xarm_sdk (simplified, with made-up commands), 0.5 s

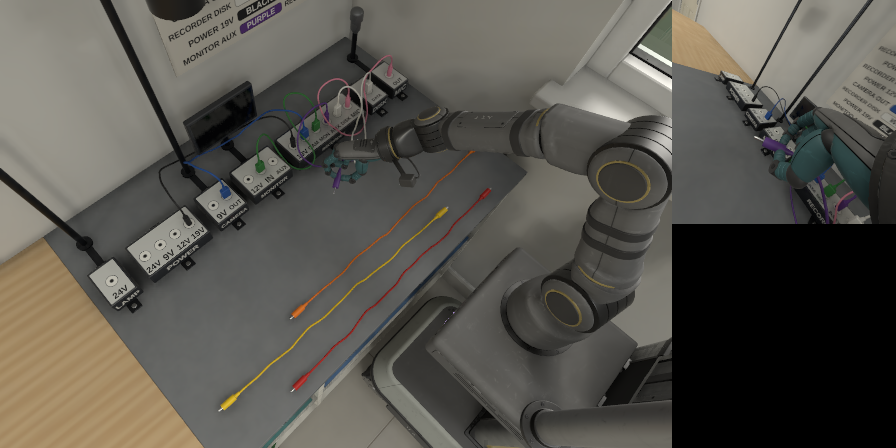R 517 111 938, 13 36 -93, 83 48 30, 2, tips 14 28 90, 17 47 92, 5 38 52. Base. Camera 213 452 1655, 29 -34 -90, -69 -72 5
arm.set_servo_cartesian([517.0, 111.2, 938.4, 162.2, -13.5, 124.2])
arm.set_gripper_position(18)
arm.move_thumb(14.4, 28.2, 90.4)
arm.move_index(16.7, 46.9, 92.1)
arm.move_middle(5.3, 38.0, 52.1)
base.move(0.0, 0.0, 0.0)

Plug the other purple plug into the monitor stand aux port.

arm.set_servo_cartesian([550.2, 115.9, 943.6, 155.5, 7.3, 139.1])
arm.set_gripper_position(5)
arm.move_thumb(17.4, 45.4, 80.2)
arm.move_index(19.4, 30.8, 80.9)
arm.move_middle(5.3, 38.0, 52.0)
